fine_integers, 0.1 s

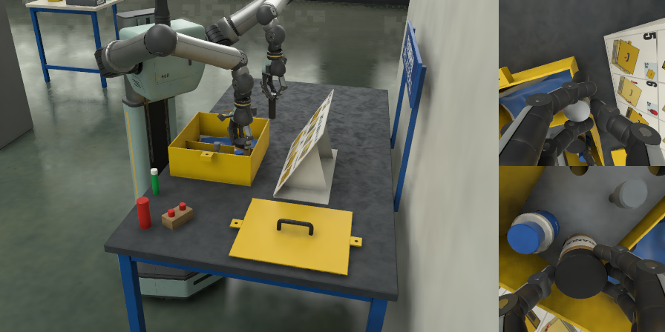R 482 47 116, -2 -1 -100, -99 17 2, 51, tips 0 -36 145, 23 21 147, 0 33 147, -23 25 147. L 428 255 238, 1 -1 -100, 96 27 1, 24, tips 0 17 144, 23 6 142, 0 -25 147, -23 8 142. Base. Camera 1702 -969 912, -66 57 -49, 65 76 1
48237,4687,11598,20095,-23854,-82,5074,0,-3579,14469,2303,2149,14669,0,3265,14654,-2303,2544,14663,42811,25467,23776,18945,24906,-15,2360,0,1664,14434,2303,579,14234,0,-2467,14672,-2303,839,14236,0,0,0

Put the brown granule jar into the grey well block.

48211,4747,10916,20097,-23852,-91,3633,0,-841,13678,2303,719,14237,0,1693,14338,-2303,975,14237,42821,25467,23797,18945,24907,-11,882,0,422,13910,2303,553,14235,0,-336,13914,-2303,812,14236,11,18,-2
